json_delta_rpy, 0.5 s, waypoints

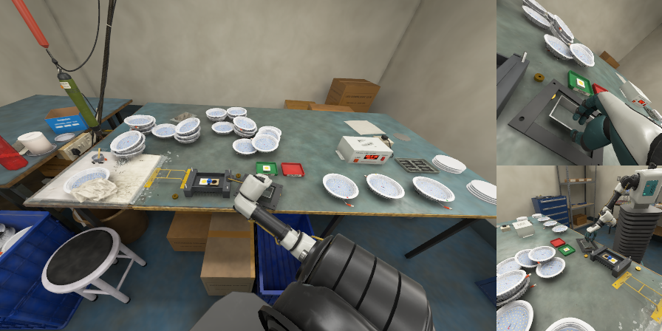R 397 -480 45, 7 -16 -98, 39 -90 18, 16, tips 15 31 124, 23 62 125, 6 62 125, -10 40 66, -21 39 60. Base. Head -45 38. Camera 88 -66 643, 51 -56 -66, -70 -71 5

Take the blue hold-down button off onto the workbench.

{"arm": {"position": {"x": -0.3, "y": -0.2, "z": -0.5}, "grip": 0.66, "thumb": {"thumb_x": 0.9, "thumb_y": -41.3, "thumb_z": -0.6}, "index": {"index_x": -5.9, "index_y": 41.4, "index_z": -0.5}, "middle": {"middle_x": -0.1, "middle_y": -18.8, "middle_z": -44.4}, "ring": {"ring_x": -0.1, "ring_y": 0.2, "ring_z": -0.3}, "little": {"little_x": -0.6, "little_y": 0.1, "little_z": -0.4}}, "base": {"forward": 0.0, "left": -0.1, "turn_left": 0.0}}
